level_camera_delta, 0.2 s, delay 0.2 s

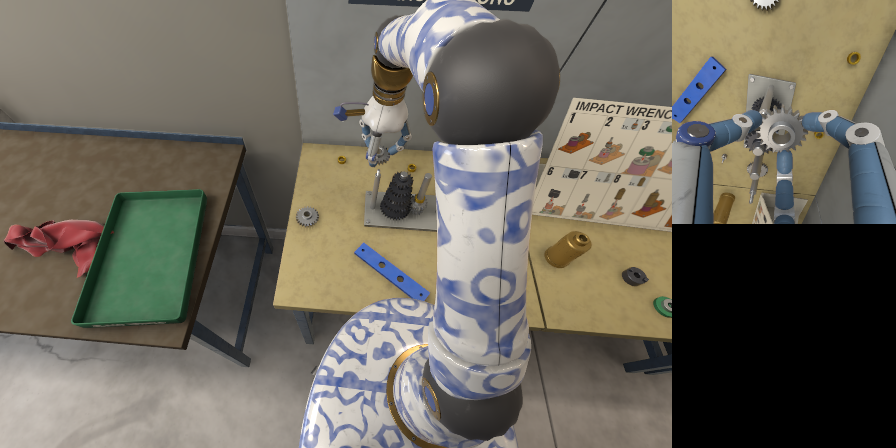R 97 557 521, -1 100 1, 41 -1 91, 46, tips 0 -34 146, 25 15 146, -26 16 146. Base. Camera 1453, 0 86 51, 100 0 0

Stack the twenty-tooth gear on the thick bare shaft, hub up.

R594500472499499499485t500519493i482486491m518485491 B500500500
